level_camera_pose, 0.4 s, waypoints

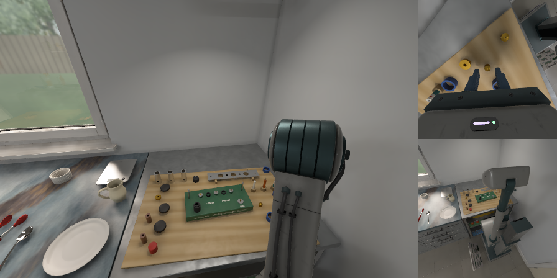R 333 587 432, 0 100 0, -41 0 -91, 36. Base. Camera 1540, 0 48 88, 100 0 0
R583647358500600500459500409036 B500500500

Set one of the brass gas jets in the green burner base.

R583653358500600501460501409036
